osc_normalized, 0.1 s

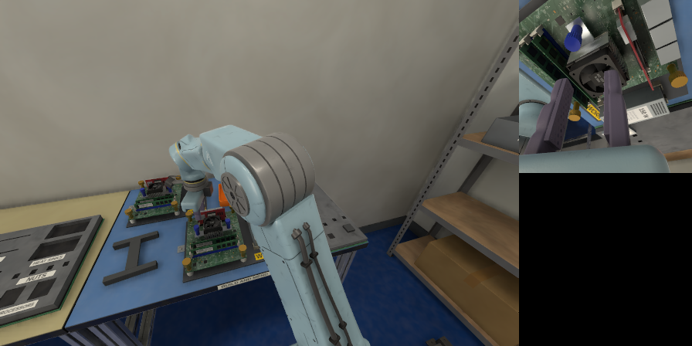R 511 214 114, 0 0 -100, 96 -30 0, 31. Camera 26 160 528, 82 -23 -53, -28 -96 0

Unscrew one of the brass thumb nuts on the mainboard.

[0.052, -0.101, 0.000, 0.000, 0.000, -0.294, 0.13]
